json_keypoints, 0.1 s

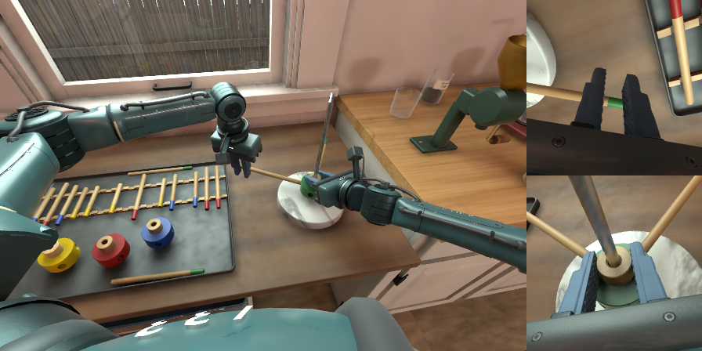R 569 60 103, 61 64 -47, 73 -69 0, 30. L 517 245 108, 10 -5 -99, 6 100 -4, 18. Base. Head 21 45. Camera 105 29 555, 66 25 -71, 36 -93 0
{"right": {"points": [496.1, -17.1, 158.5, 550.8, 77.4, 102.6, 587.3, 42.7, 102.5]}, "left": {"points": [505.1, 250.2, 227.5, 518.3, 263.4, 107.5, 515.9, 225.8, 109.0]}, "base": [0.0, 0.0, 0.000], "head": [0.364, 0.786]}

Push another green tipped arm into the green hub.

{"right": {"points": [482.9, -2.9, 157.3, 556.4, 76.5, 101.6, 580.3, 44.0, 101.4]}, "left": {"points": [504.8, 281.8, 228.9, 513.3, 296.8, 108.7, 519.4, 259.6, 110.3]}, "head": [0.361, 0.785]}
